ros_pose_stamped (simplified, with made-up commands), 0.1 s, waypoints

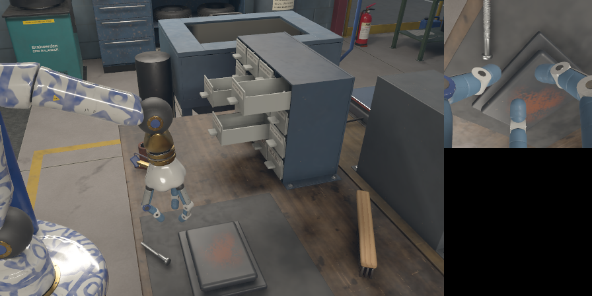R 379 176 118, 8 2 -100, 72 69 7, 39, tips 0 -28 146, 24 14 147, -24 14 147. Camera 706 -448 729, -27 81 -53, 95 31 0
pose: {position: {x: 0.3791, y: 0.1758, z: 0.1177}, orientation: {x: 0.393, y: 0.919, z: 0.024, w: 0.032}}
gripper: {position: 0.0394}
thumb: {thumb_x: 0.0000, thumb_y: -0.0277, thumb_z: 0.1465}
index: {index_x: 0.0240, index_y: 0.0141, index_z: 0.1470}
middle: {middle_x: -0.0239, middle_y: 0.0140, middle_z: 0.1467}

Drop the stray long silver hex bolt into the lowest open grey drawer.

pose: {position: {x: 0.3775, y: 0.1314, z: 0.0691}, orientation: {x: 0.443, y: 0.897, z: 0.005, w: 0.004}}
gripper: {position: 0.0393}
thumb: {thumb_x: 0.0000, thumb_y: -0.0272, thumb_z: 0.1464}
index: {index_x: 0.0237, index_y: 0.0138, index_z: 0.1470}
middle: {middle_x: -0.0233, middle_y: 0.0138, middle_z: 0.1467}
